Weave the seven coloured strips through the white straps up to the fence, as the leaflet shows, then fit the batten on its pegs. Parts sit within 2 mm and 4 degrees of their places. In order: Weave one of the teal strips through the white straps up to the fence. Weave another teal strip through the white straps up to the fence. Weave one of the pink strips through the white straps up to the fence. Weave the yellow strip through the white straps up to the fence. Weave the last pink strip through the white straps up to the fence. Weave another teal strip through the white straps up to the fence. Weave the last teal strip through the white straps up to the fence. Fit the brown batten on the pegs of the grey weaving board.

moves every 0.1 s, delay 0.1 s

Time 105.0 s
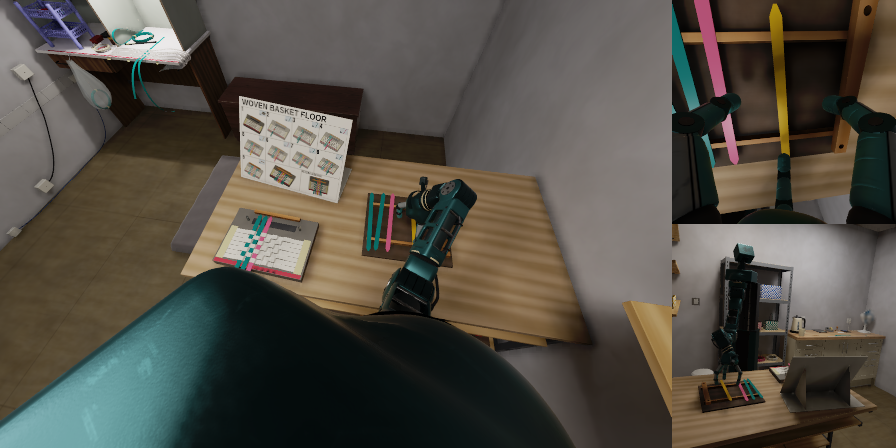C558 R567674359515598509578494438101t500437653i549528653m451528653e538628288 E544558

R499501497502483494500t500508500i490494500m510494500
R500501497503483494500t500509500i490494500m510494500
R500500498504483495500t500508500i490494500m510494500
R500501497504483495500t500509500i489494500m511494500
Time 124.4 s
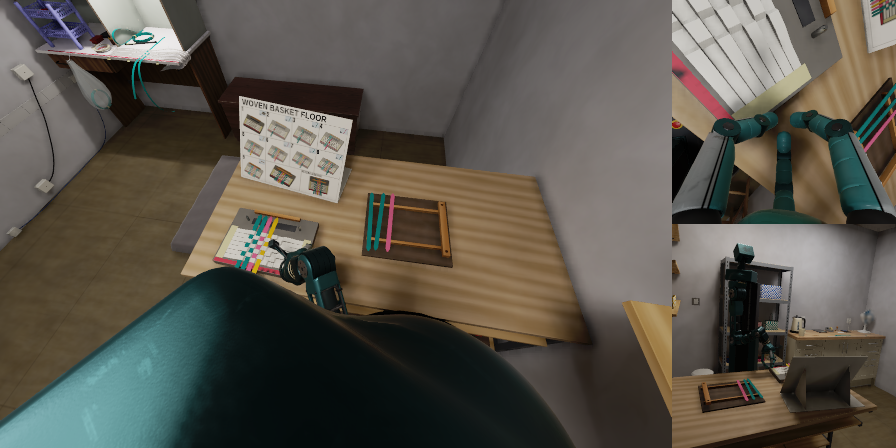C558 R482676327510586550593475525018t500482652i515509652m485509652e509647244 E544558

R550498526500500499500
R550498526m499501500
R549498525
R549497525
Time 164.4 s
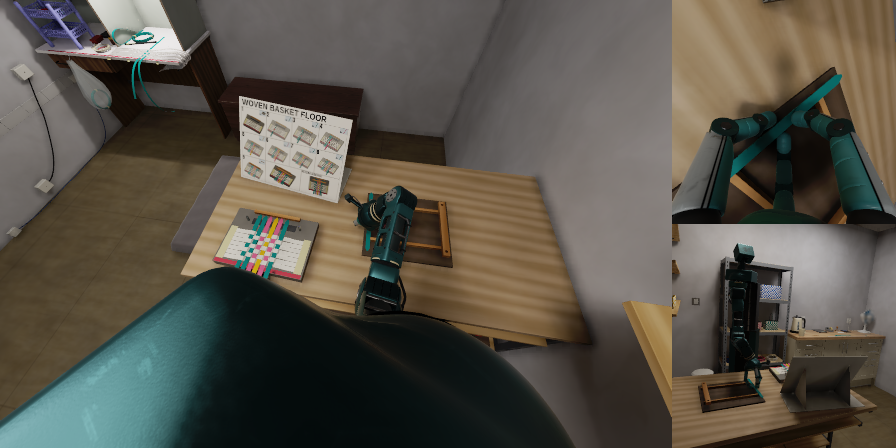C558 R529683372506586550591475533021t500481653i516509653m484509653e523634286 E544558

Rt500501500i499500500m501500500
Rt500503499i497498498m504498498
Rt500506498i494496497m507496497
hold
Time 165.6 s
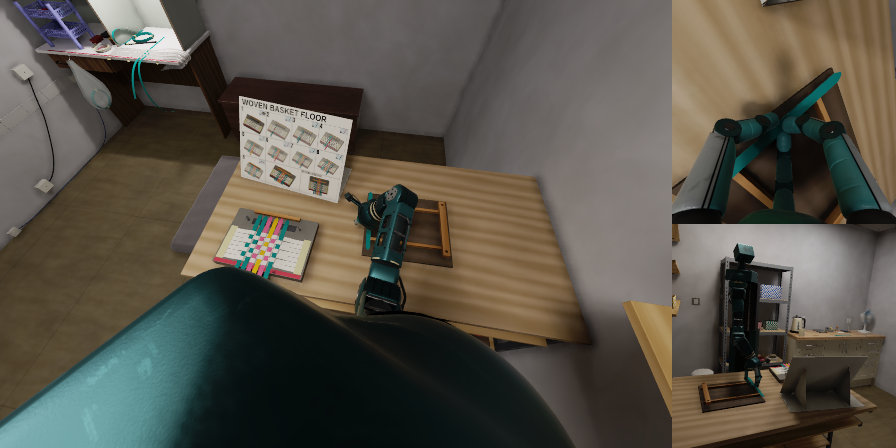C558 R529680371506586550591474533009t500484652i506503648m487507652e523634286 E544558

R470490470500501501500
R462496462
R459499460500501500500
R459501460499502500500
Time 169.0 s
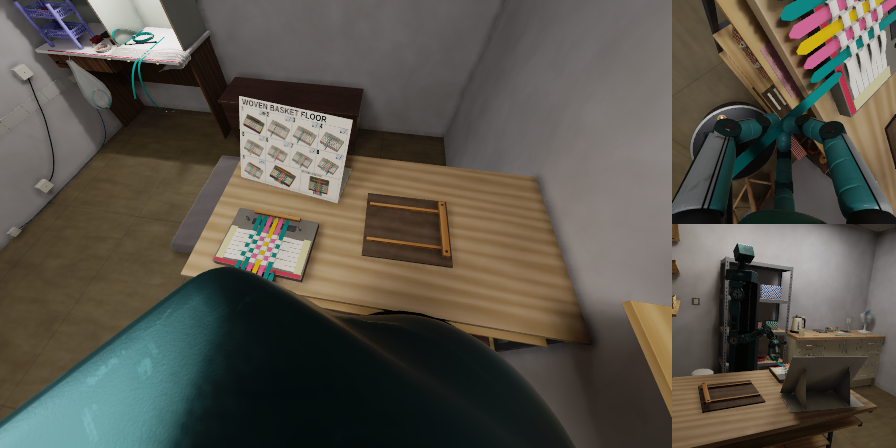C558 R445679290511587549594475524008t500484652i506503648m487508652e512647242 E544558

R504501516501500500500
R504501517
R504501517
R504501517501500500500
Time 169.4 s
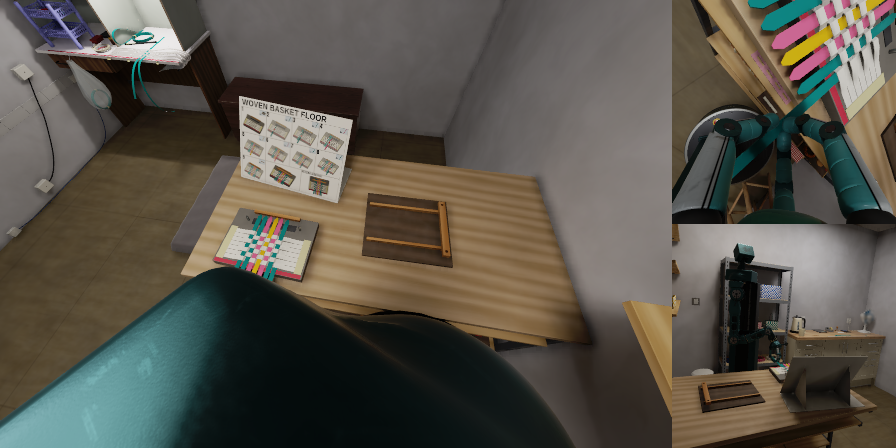C558 R446680297510586549594475523008t500484652i506503648m487508652e511647242 E544558

R504501516
R503500514501501500500
R502500509
hold
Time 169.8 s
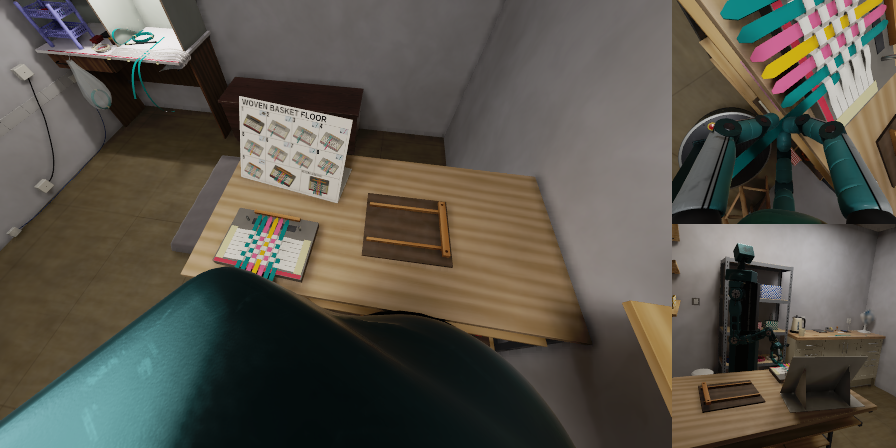C558 R448680303511586550594475523008t500484652i506503648m487508652e509647243 E544558

hold
hold
Rt500503499m503498499
Rt500499500m501500500
Ri501501500m499500500
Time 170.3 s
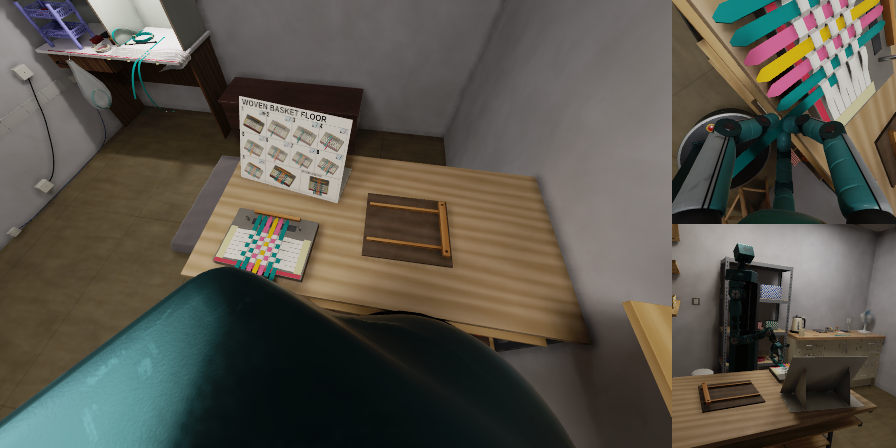C558 R448680304511586550594475522009t500484652i506503648m487508652e509647243 E544558

Rt500499499i502501500m499501499
Rt500498499i503502500m498501499
Rt500497500m498501500
Rt500495501i508505502m496502500
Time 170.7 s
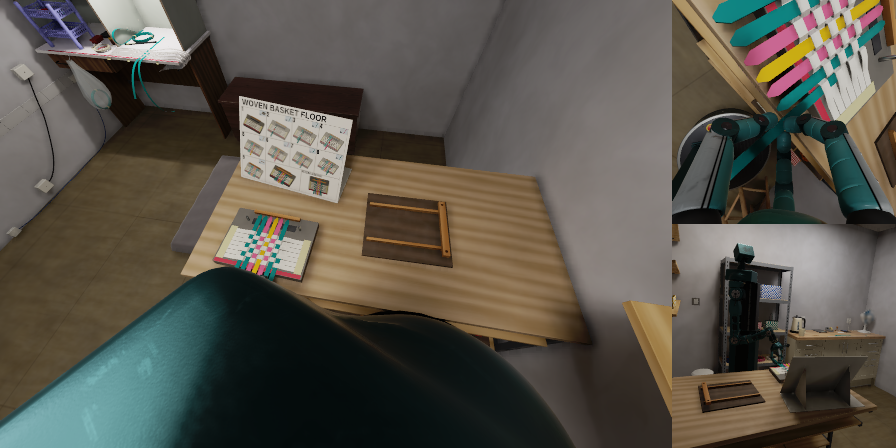C558 R448680304511586550594475522013t500482651i508504648m485509652e509647243 E544558

Rt500497501i509505503
Ri508505503m497502500
Ri505503502
R499500495
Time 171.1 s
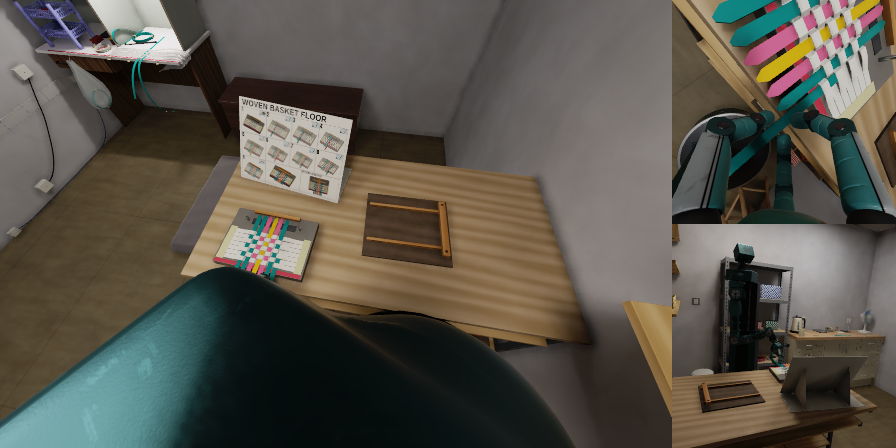C558 R448681304511586550594475522025t500478652i516509651m481511652e509647243 E544558

R497501487i502501501
R494501476
R492502466
R491502462500499499500t500501500i499500500
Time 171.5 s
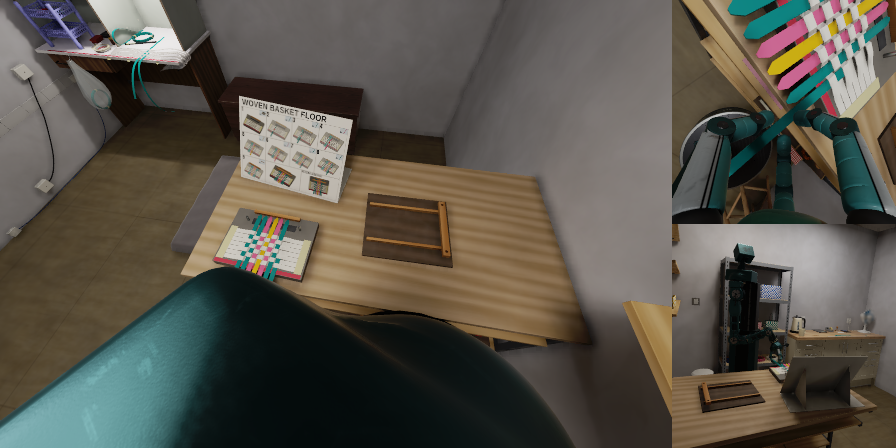C558 R447681299511586550594475522028t500478652i519511652m481511652e511647242 E544558

R491502462t500504499i495497498m504497499
R493502468500499500500t500502500i498499500m501499500
R496502478500499500500t500501500i498499500m501499500
R497501487t500504498i495497498m505497498
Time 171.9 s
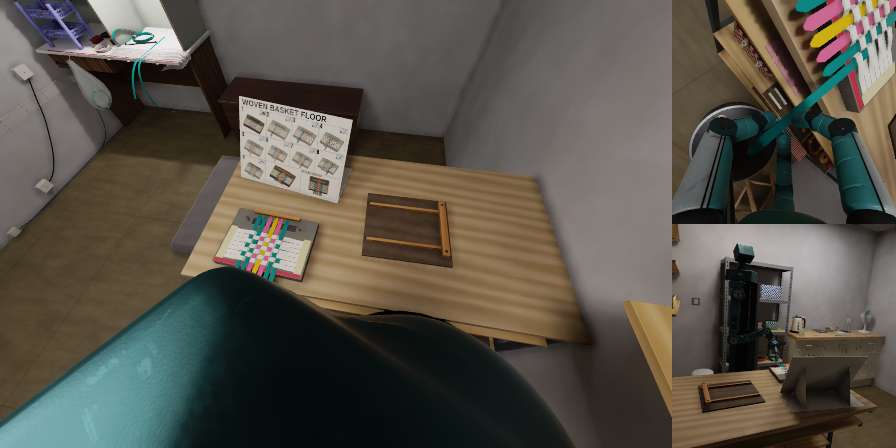C558 R443682284511585551594474523022t500480652i516509651m483510652e514647242 E544558

R498501494t500501500i499500500m500500501
R499501497t500503499i497498499m503498499
R500500499t500498502i503502502m498501502
Rt500498501m499501501
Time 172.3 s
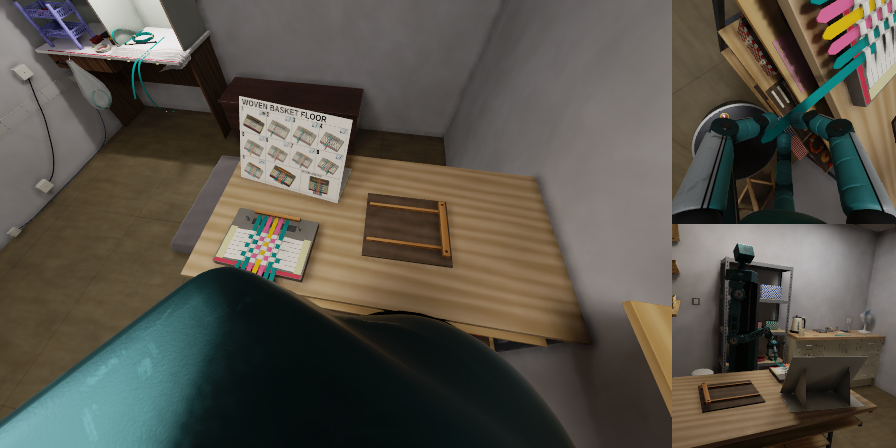C558 R443682280511585551594474524018t500482651i514508651m484509652e514647242 E544558

hold
hold
hold
R500502500499500500500
R500503500t500503500i497498500m502499500
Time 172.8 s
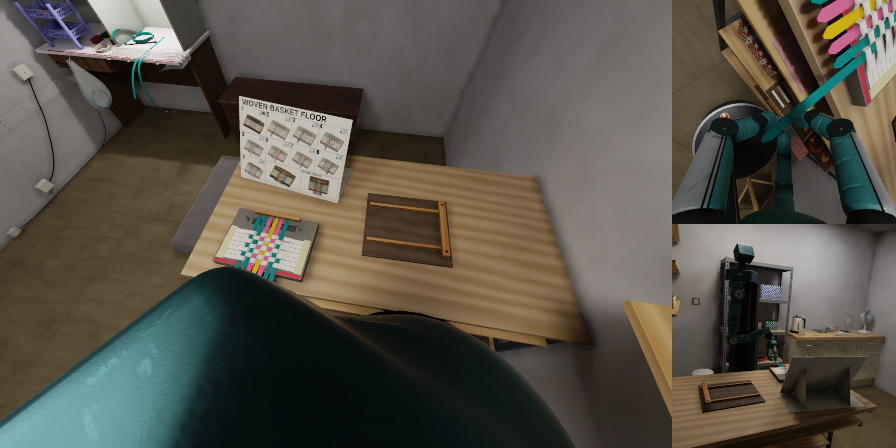C558 R443682280511585551594474524022t500480652i517510653m483510652e514647242 E544558

Rt500505500i496498500m504498500
Rt500501499i498499499m501499499
Rt500502499i497498498m504498498
Rt500502499
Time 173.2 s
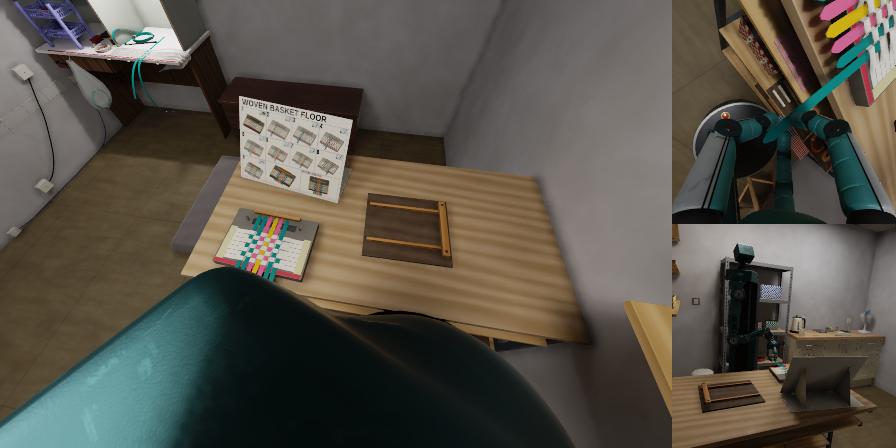C558 R443683280511586550594474524017t500483652i514508653m485509653e515647242 E544558

Ri498499499m503498499
R500499500m502499500
R500496503
R501493506
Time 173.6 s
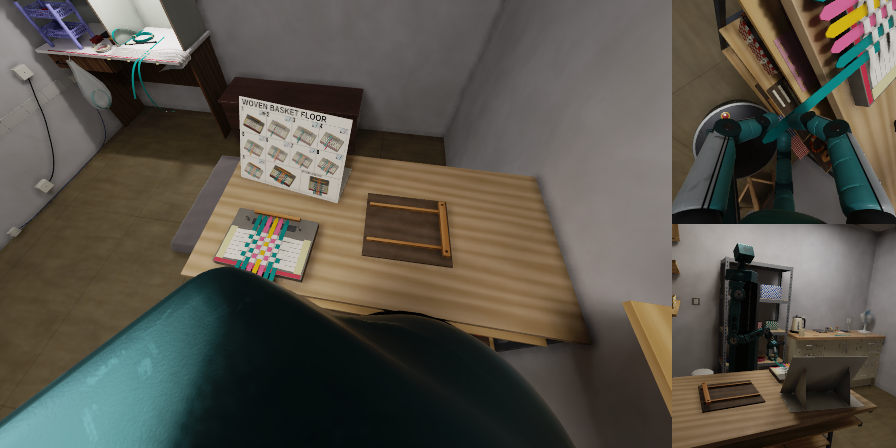C558 R443683280511586550594474524014t500484652i512507651m486508652e515647242 E544558

R503494513
R504498519
R505500523
R505500523
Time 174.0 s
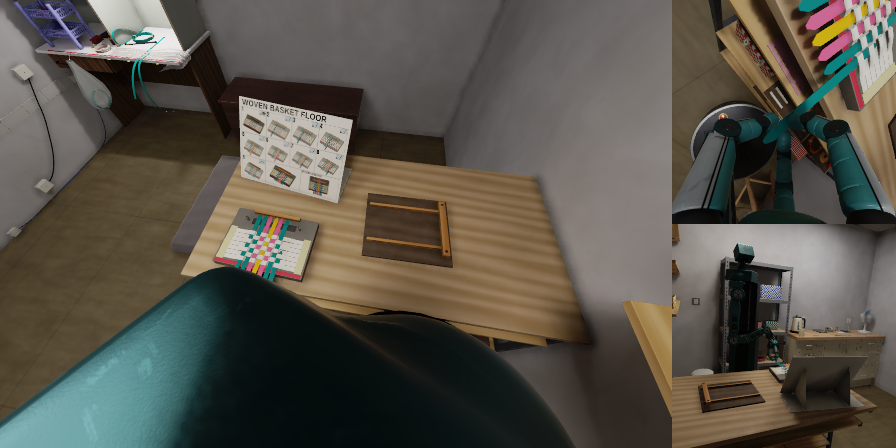C558 R444681285511586550594474524014t500484652i512507651m486508653e513647242 E544558

R505500523
R505500522
R505500522
R505499522
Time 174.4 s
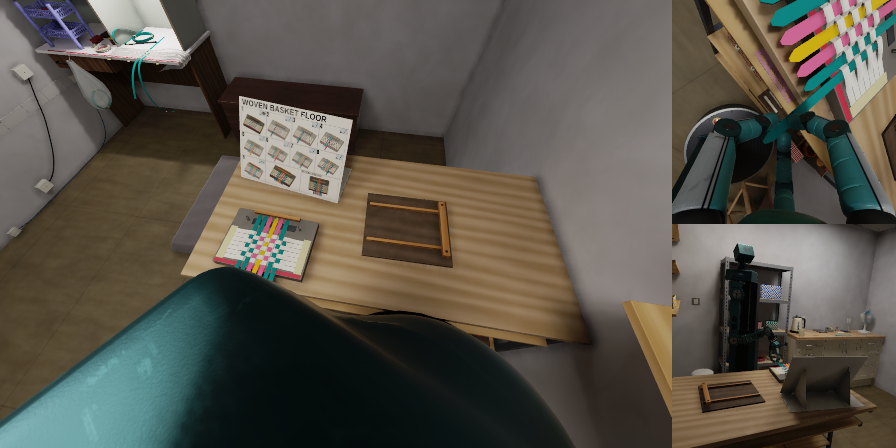C558 R446681295511586550594474524014t500484652i512507651m486508653e512647242 E544558

R505499521
R504500518
R502500510
hold
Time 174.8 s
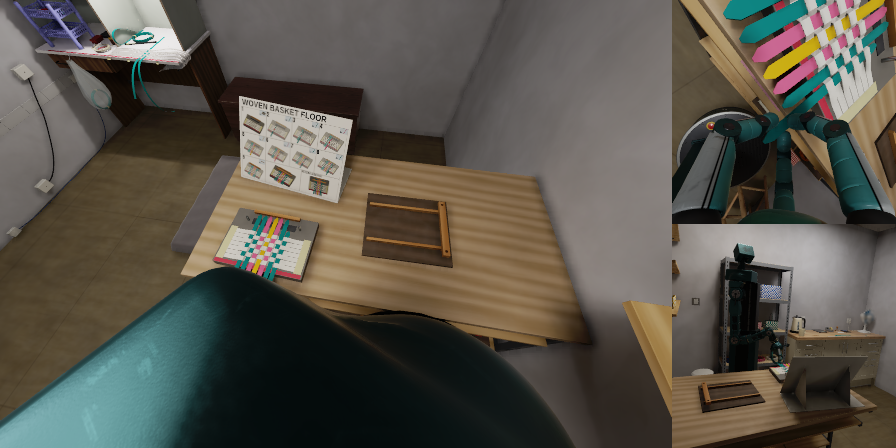C558 R447681303511586550594474524014t500484652i512507651m486508653e509647243 E544558

hold
hold
hold
Rt500501500m501499499
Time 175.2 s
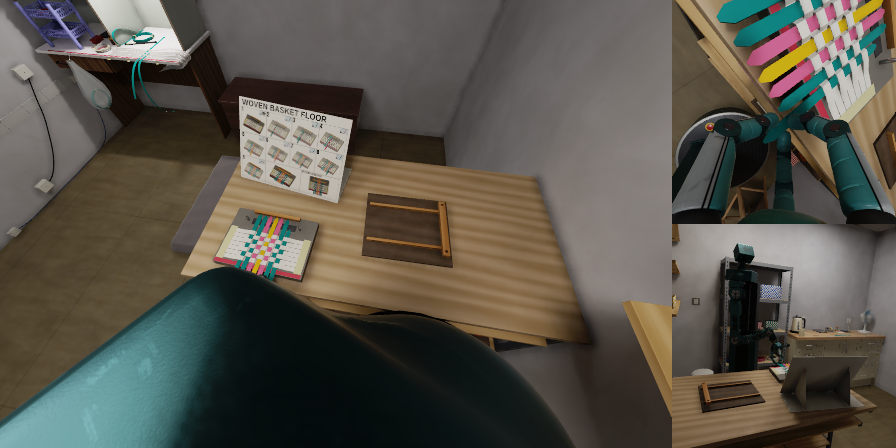C558 R448681304511586550594474524014t500484652i512507651m486508653e509647243 E544558

Rt500501500m501500500
Rt500499500i501501500m499501500
Rt500498500i502501500m498501500
Rt500497500i503502500m498501500
Rt500497500i503502500m497502500
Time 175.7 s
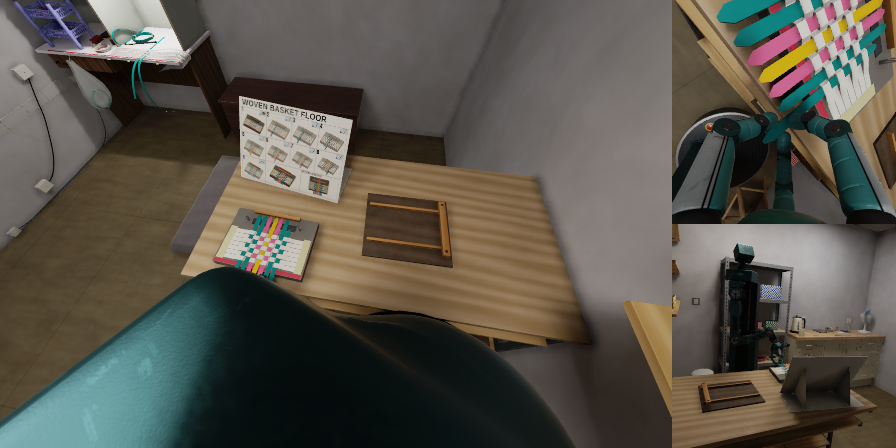C558 R448681304511586550594474524017t500482652i513507651m484509653e509647243 E544558

Rt500496500i505503501m496502500
hold
Ri504502501
hold
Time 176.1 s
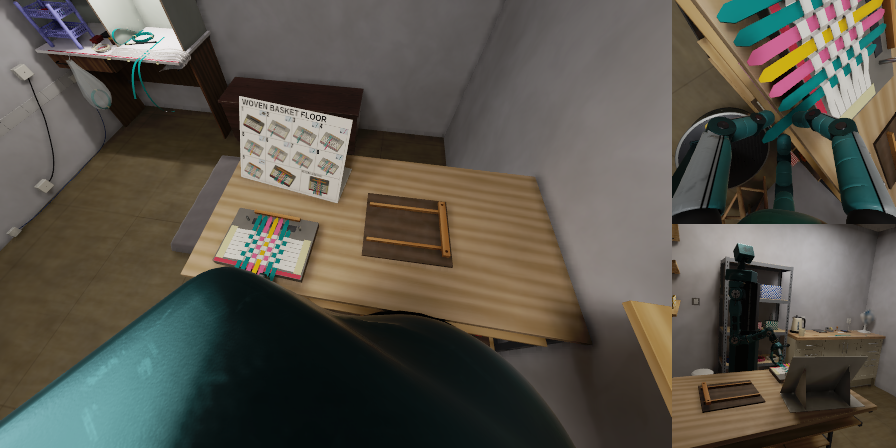C558 R448681304511586550594474524027t500478652i518510652m481511653e509647243 E544558

R499500495
R497500486
R495500475m501500500
R493500467
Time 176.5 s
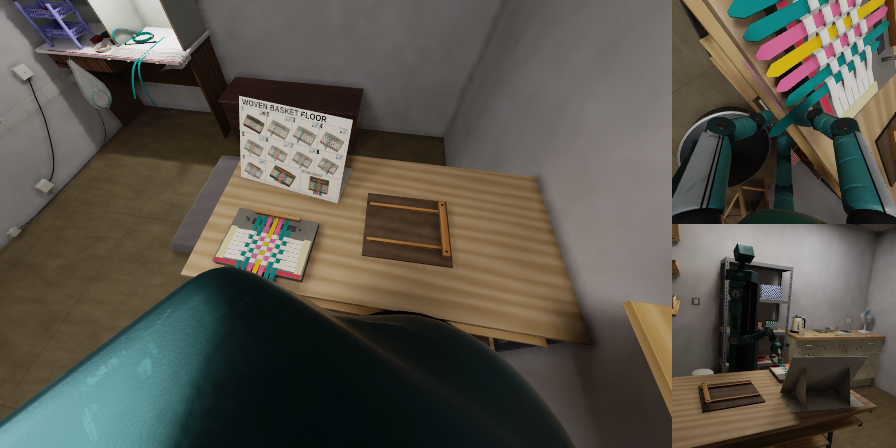C558 R447681300511586550594474524028t500478652i519511652m480511653e510647242 E544558

R494503470t500505500i497498501m505497500
R497510483
R500512498t500505500i496498500m505497500
R502507510t500505500i495497500m505497500
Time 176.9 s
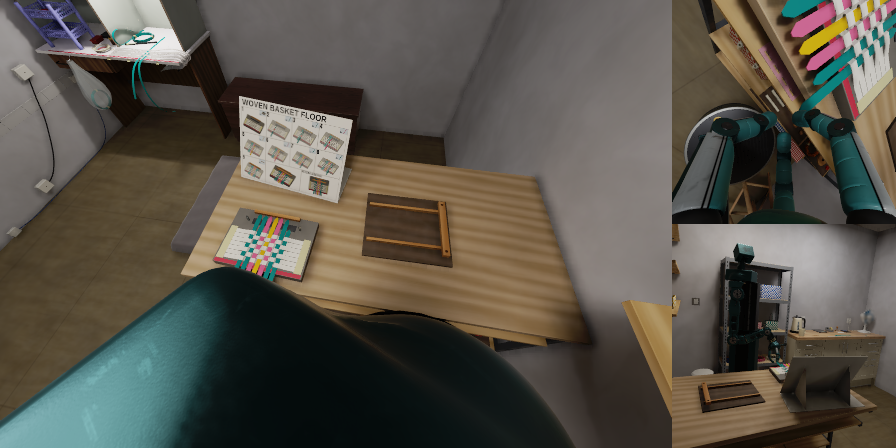C558 R445683291511586550594474524020t500482652i517510653m484509653e513647241 E544558

R503503515t500505500i495497500
R503500515t500502499i496498498m504498498
R503499514t500502499i496498498m504498498
R503500512t500501500i499499500m501500500
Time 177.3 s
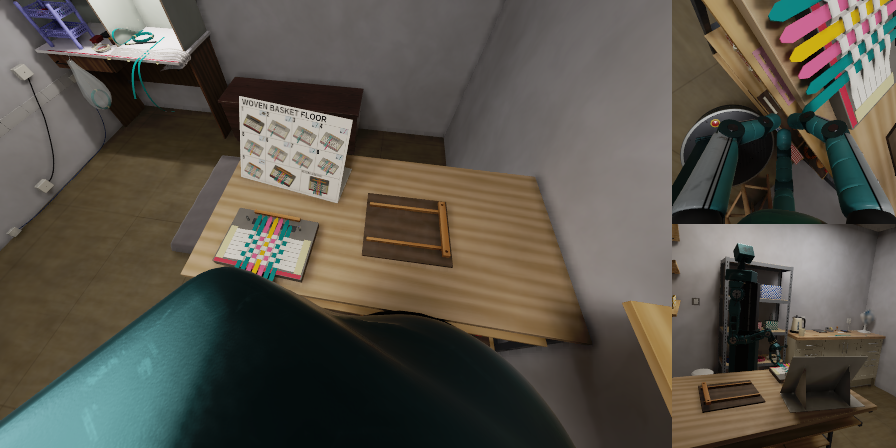C558 R446684296511586550594474524009t500487652i511507652m489506652e513647241 E544558

R502500511
R502500510t500500501
R502500507
R501500503
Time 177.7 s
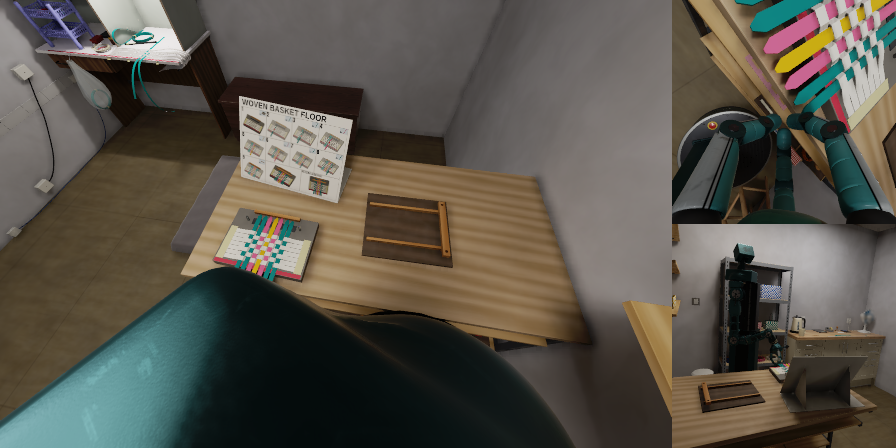C558 R447684301511586550594474524008t500487653i511506652m489506652e511647242 E544558

hold
hold
R501489496500501501500i501501501
R505479494500503502500t500498500i503502501m498501500
R521482502499508504500
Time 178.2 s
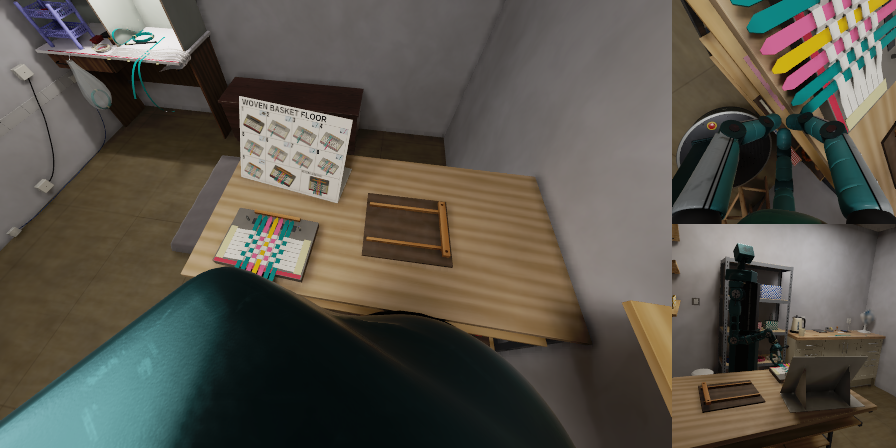C558 R447683300511586550594475524008t500487653i511506652m489506652e511647242 E544558

R538490513497513507500t500498500i502501500m498501500
R547495520496516508500t500498500i502501500m498501500
R549496522497517509500t500498500m498501500
R549497522498517509500t500497500i502501500m497502500
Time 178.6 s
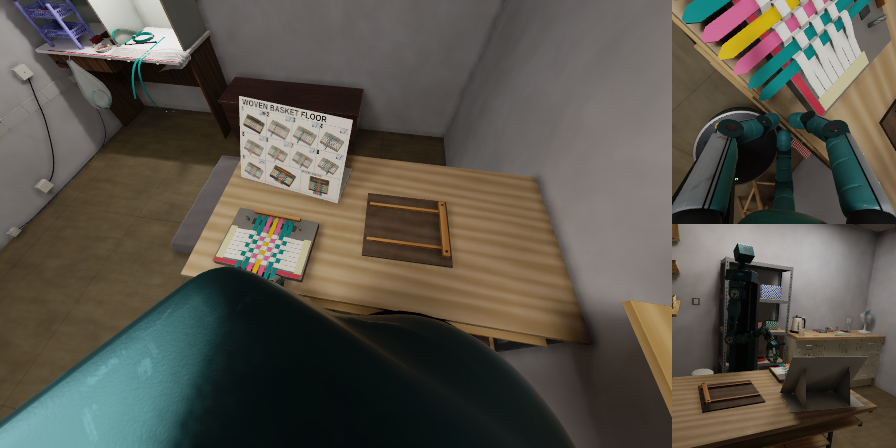C558 R460677304510589545598484509013t500485653i513508653m487507652e515646237 E544558

R549497521499517509500
R549497521500517509500t500497500i503502500m497502500
R550497522500517509500
R550496522500517509500t500497500i503502500m497502500
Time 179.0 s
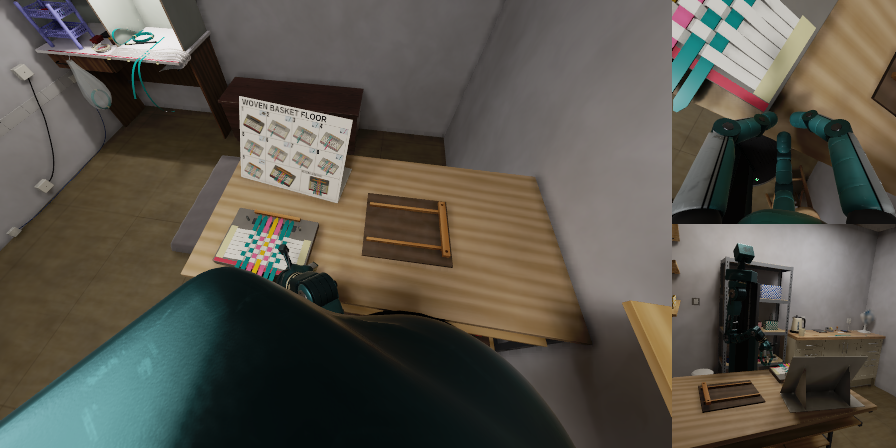C558 R481676313508591540599498485020t500481653i515509653m484509652e514646229 E544558

R550497522500517509500m498501500
R549497522501517508500t500497500i503502500m497502500
R549497521502517508500m498501500
R550497521503517508500t500497500i503502500m497502500
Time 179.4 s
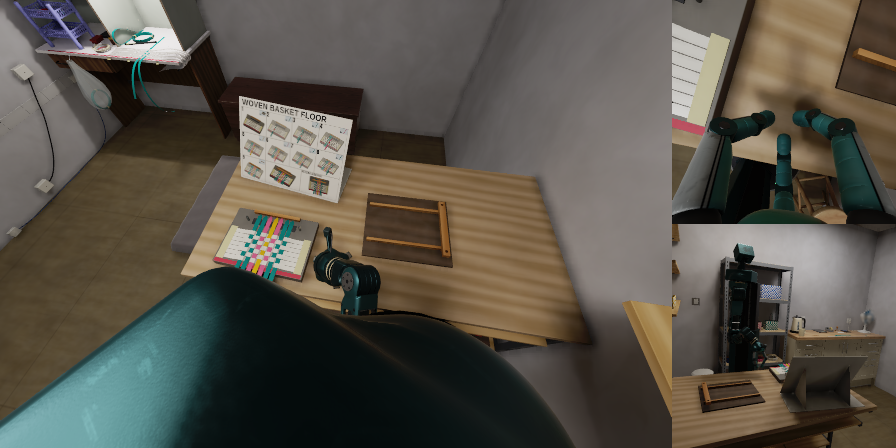C558 R502674323504592539591512461026t500478653i518511653m481511652e508646232 E544558

R550497521503517508500m498501500
R549497521503517508500t500497500i503502500m497502500
R549497521504517508500i502501500m498501500
R549497521505517508500t500497500i503501500m497502500
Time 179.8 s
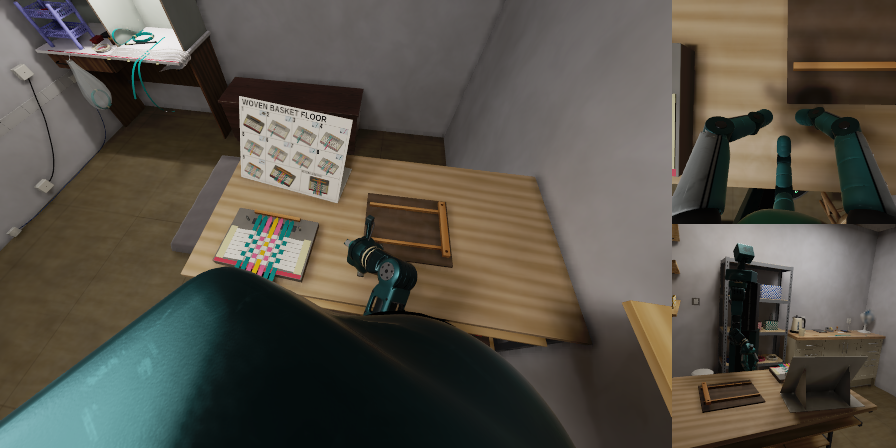C558 R522673332502591541577525441033t500475653i522512653m478512652e509647241 E544558

R549497521505517508500m498501500
R548497520506517507500t500498500i502501500m498501500
R548497520506517507500
R548497520507517506500
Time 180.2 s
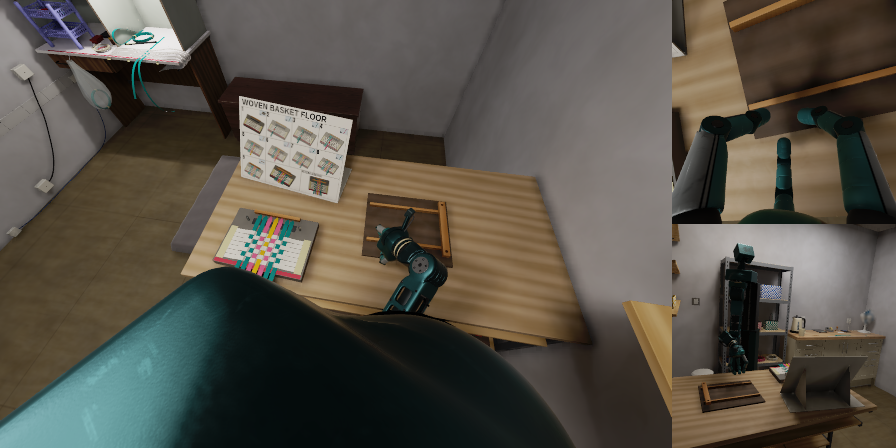C558 R543672341502588548557538427039t500472653i524514653m476514652e514646250 E544558

R548497521507517506500
R548497521507517506500
R549497521508517505500
R548497520509517504500
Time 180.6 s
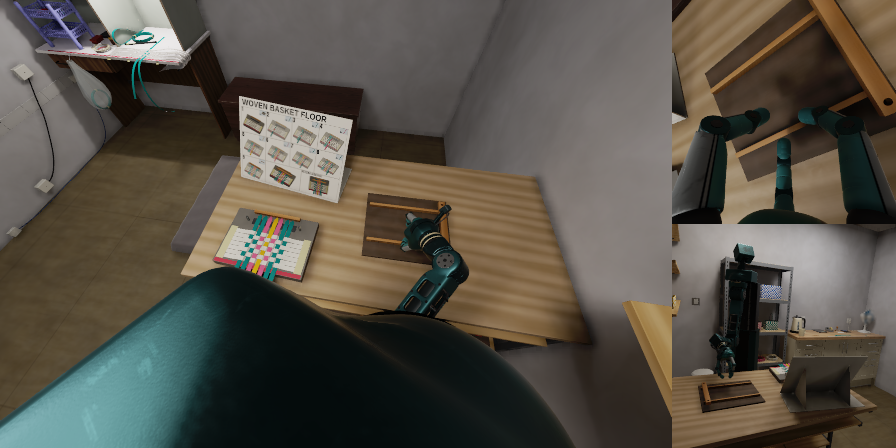C558 R563671350505583555533550420040t500472653i525514653m475514652e523645257 E544558

R547497520509517504500
R545497520508517504500
R542498519508516503500
R530502513506511502500
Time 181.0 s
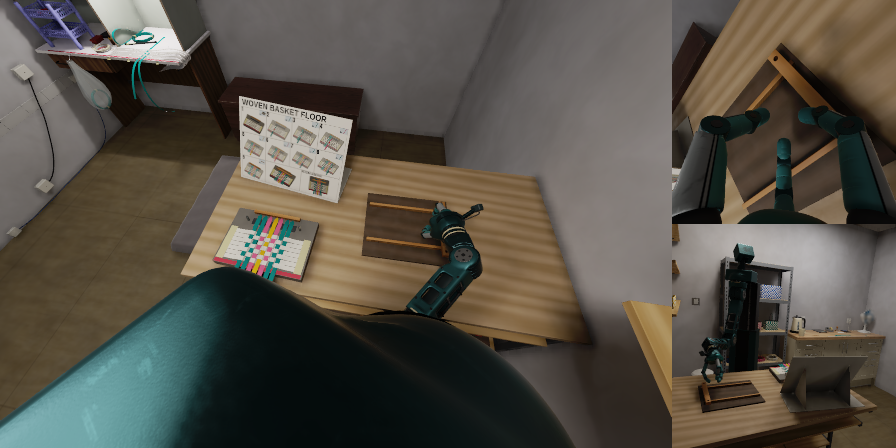C558 R584669359514577562509562422040t500472653i525514653m475514652e531642264 E544558

R517506507503506501500
R507506504501503500500
R502503502
R500501501
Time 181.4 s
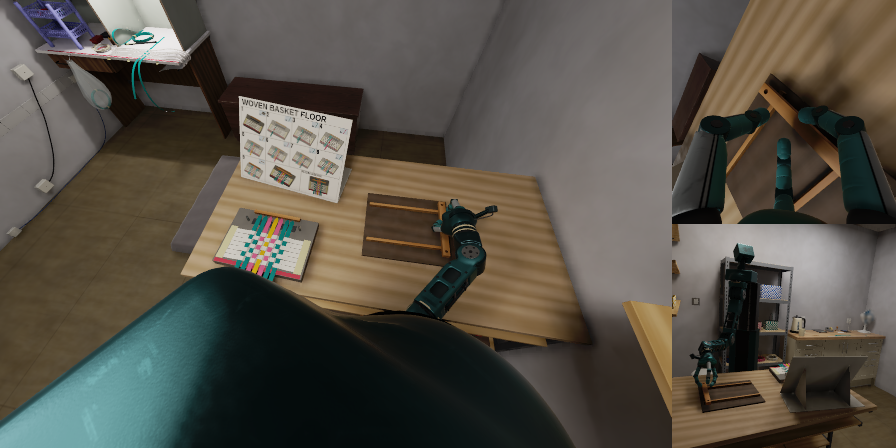C558 R593671363519574565499566425040t500472653i525514653m475514652e534639267 E544558

hold
hold
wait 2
R499508500501500500500
R499516500
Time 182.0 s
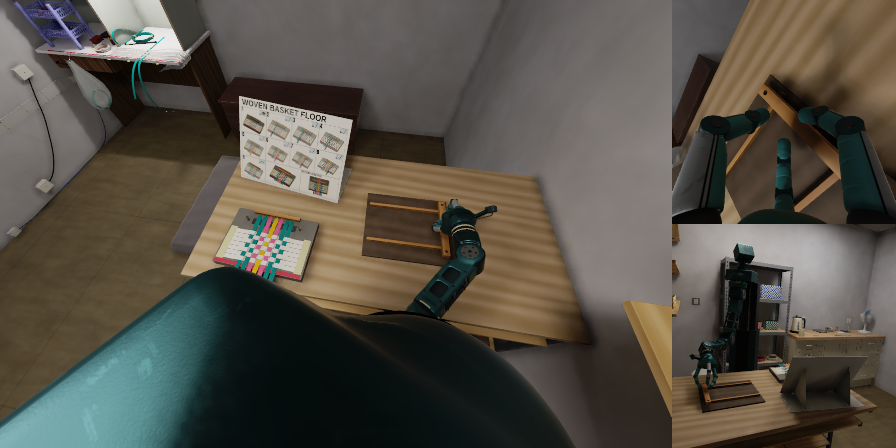C558 R593671363519574565499566425040t500472653i525514653m475514652e535639267 E544558

R500518499
R500515500
R500513500
R499511500
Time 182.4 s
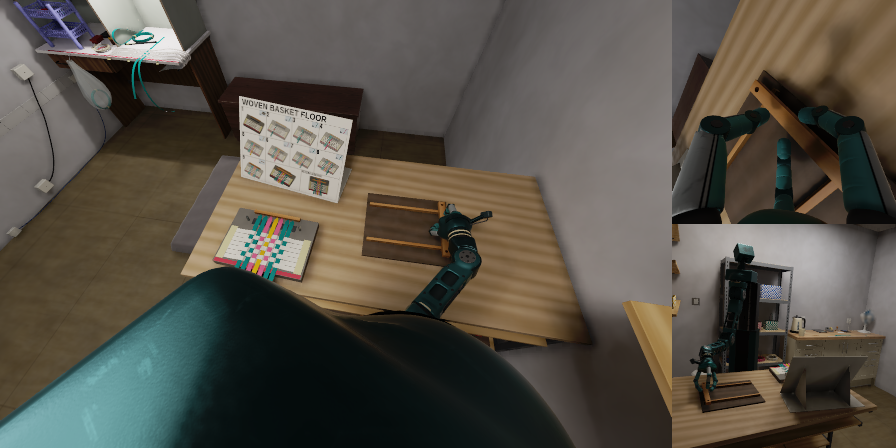C558 R593678363519573565499567425040t500472653i525514653m475514652e535639267 E544558

R500506500
R500502500
hold
Rt500504500i497498500m502499500
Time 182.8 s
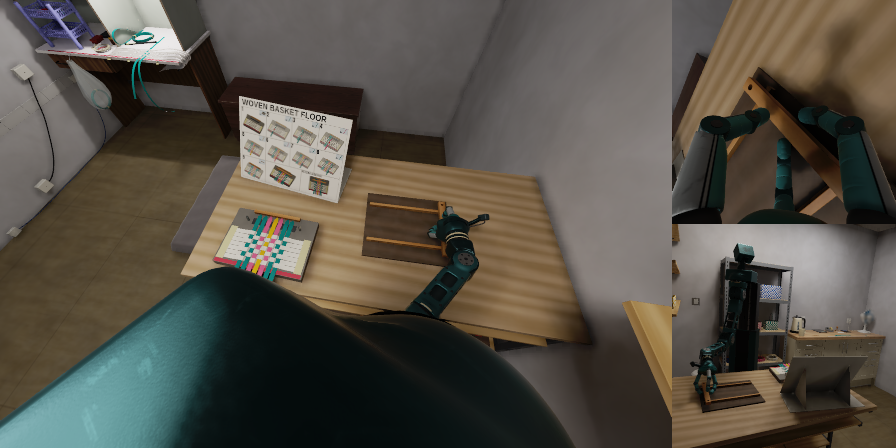C558 R593681363519573565499567425040t500472653i525514653m475514652e535639268 E544558

Rt500509500i492495500m507496500
Rt500513500i489494500m510494500
Rt500512500i489493500m510494500
Rt500506499i497498499
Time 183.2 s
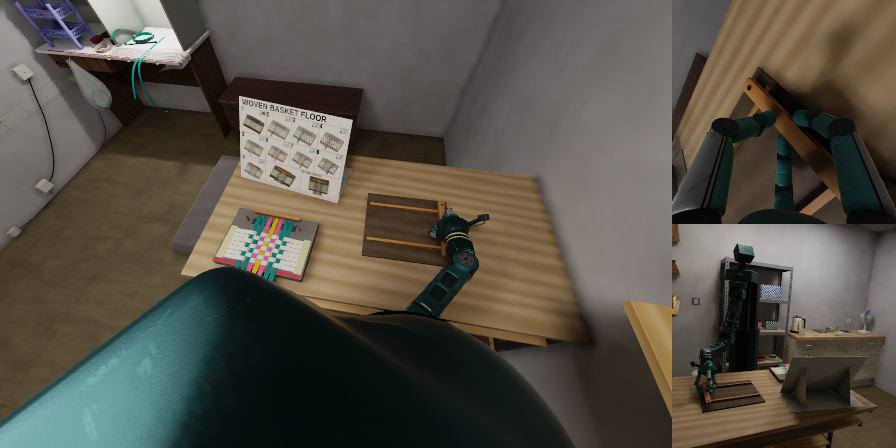C558 R593681363519573565499567425023t500483653i518510654m481511653e535639268 E544558

Rt500501499i495497497m503498498
Rt500503497i491495494m508496495
Rt500507496i486492492m512493492
Rt500508496i484491492m515491492
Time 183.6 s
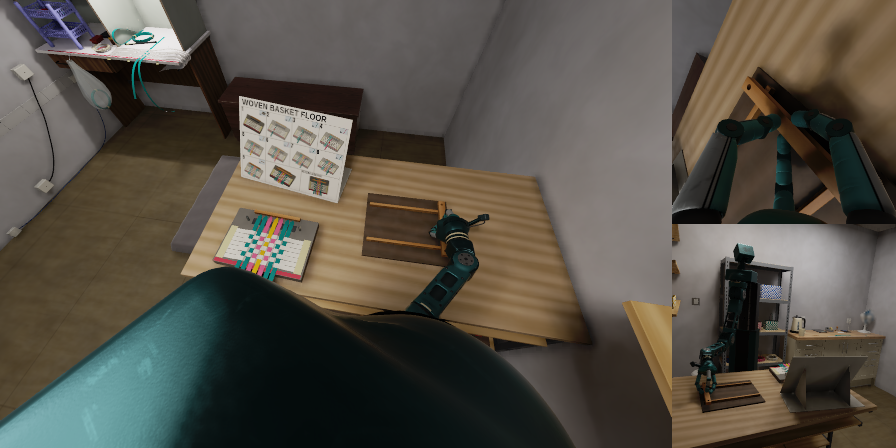C558 R593681363519573565499567425018t500488651i516509653m482510653e535639267 E544558

hold
Rt500502499
hold
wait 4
R500488500
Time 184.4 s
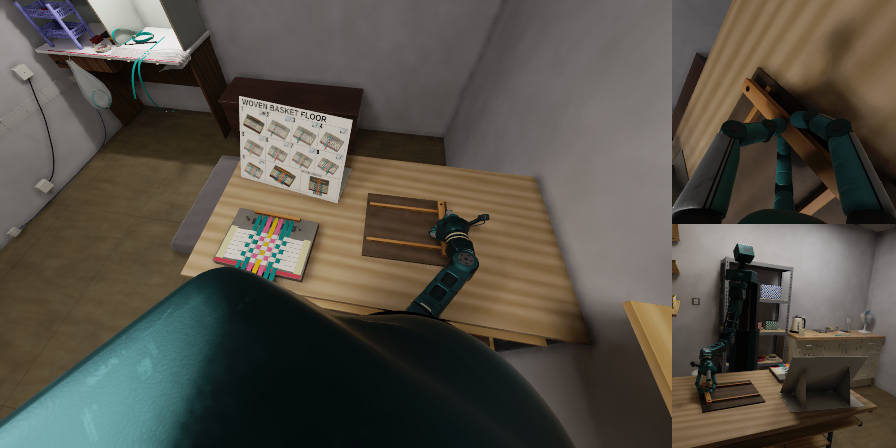C558 R593681363519573565499567425013t500494648i515509653m482510653e535639267 E544558

R497478500
R483475500500495499500
R466479499500490500500
R454487500500487500500
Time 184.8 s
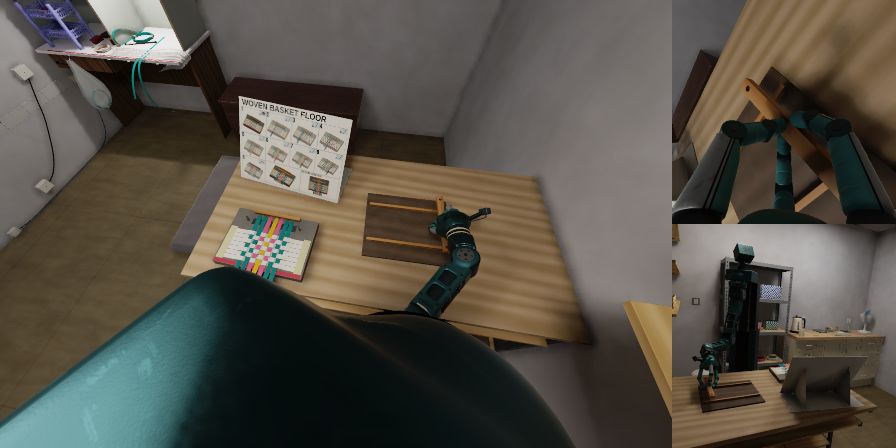C558 R588673363517573566503567425013t500494648i515509653m482510653e533640266 E544558

R449495500500485500500
R447499500500484500500
R447499500500484501500
R447499501500484501500
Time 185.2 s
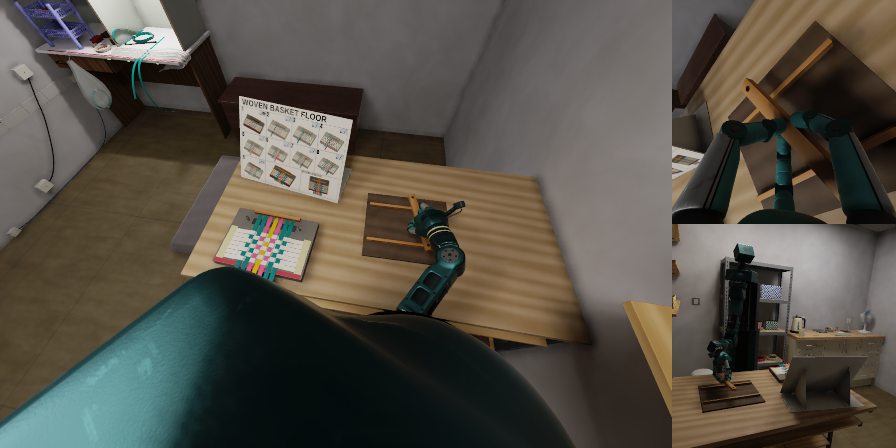C558 R566670363503573568519566427013t500494648i515509653m482510653e526643262 E544558

R447499501501484500500
R447499501501484500500
R447499500500484501500
R447498500500484501500
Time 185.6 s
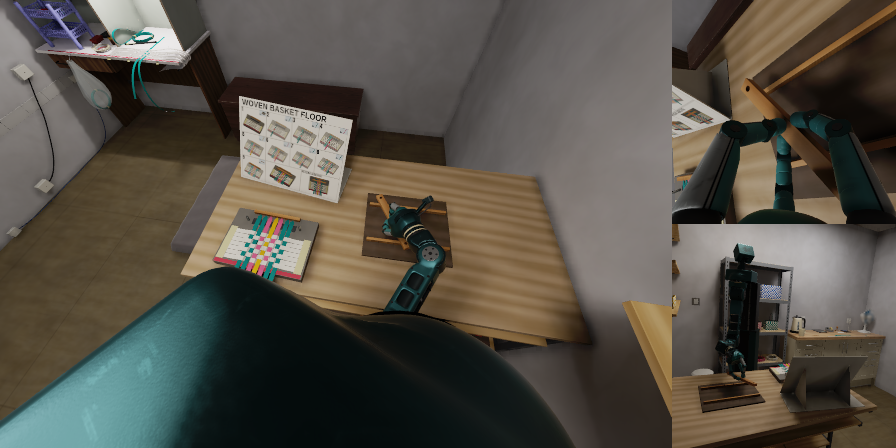C558 R543670363487573567535567434013t500494648i515509653m482510653e521645259 E544558

R447499500500484500500
R447499501500484500500
R447499501500484501500
R447499501500484501500
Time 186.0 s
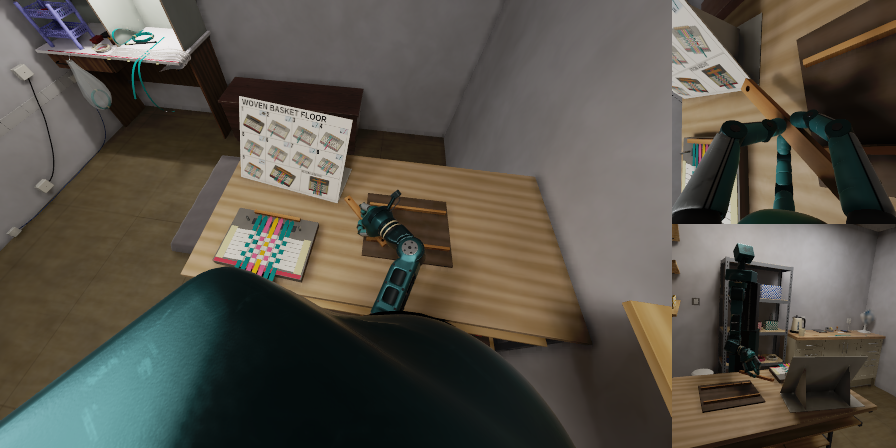C558 R520669363472573562549566443013t500494648i515509653m482510653e517645258 E544558

R447499501500484500500
R446498501500484500500
R447498501500484501500
R447498501500484501500
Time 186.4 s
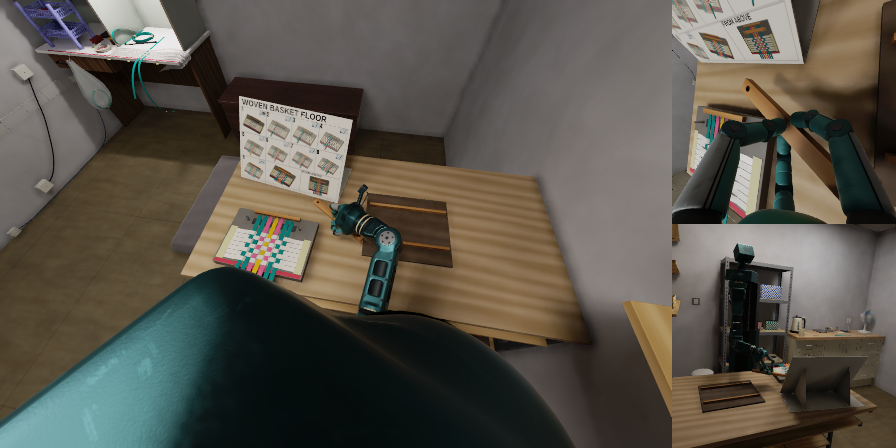C558 R497669363459574554561566456013t500494648i515509653m482510653e515645260 E544558

R447499501500484500500
R447499501500484500500
R447499501500484501500
R447498501500484501500
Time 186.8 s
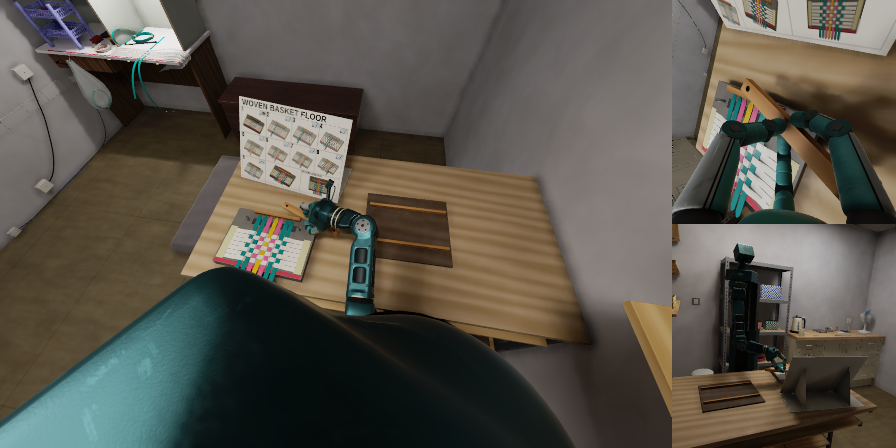C558 R474669363448574543569566471013t500494648i515509653m482510653e512643267 E544558

R447498501500484500500
R449498501500485500500
R453499500500486500500
R466501500500490501500
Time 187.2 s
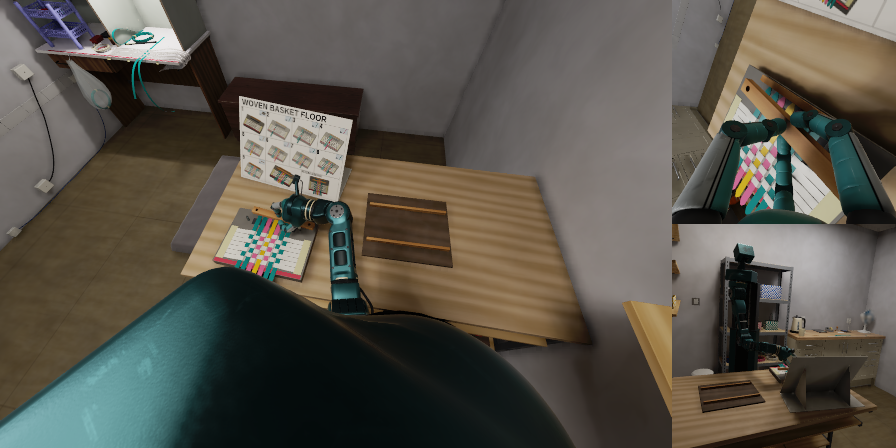C558 R452668363439574530574566487013t500494648i515509653m482510653e507640277 E544558

R480502500500494501500
R491502500500497500500
R496501500
hold
